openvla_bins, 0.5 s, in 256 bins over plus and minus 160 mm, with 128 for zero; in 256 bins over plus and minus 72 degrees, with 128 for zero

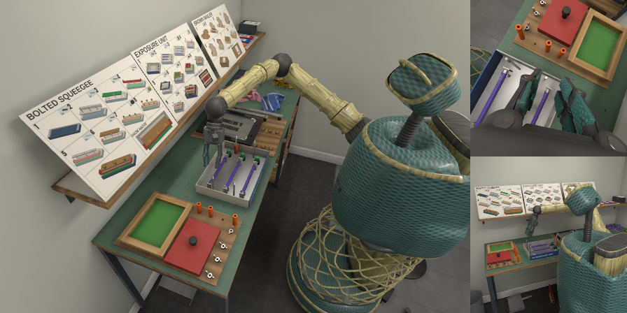R -98 24 1079, -9 95 29, -98 -13 13, 36. Camera 937, 2 -74 -68

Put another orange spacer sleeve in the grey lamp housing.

94 191 70 123 122 124 82
